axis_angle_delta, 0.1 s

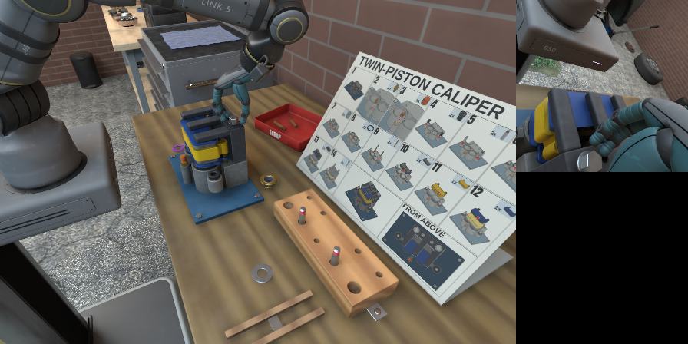R 437 -108 180, 1 -1 -100, -60 80 -1, 30, tips 13 17 105, 20 60 105, 5 60 105. Base. Camera 252 -620 457, 33 72 -62, 90 -44 -3

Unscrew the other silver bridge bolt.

position: 0.0 0.0 0.1; rotation: 0.01 0.00 -1.00 40.6; gripper: 2.9; thumb: 0.0 0.0 0.0; index: 0.0 0.0 0.0; middle: 0.0 0.0 0.0
base: 0.0 0.0 0.0
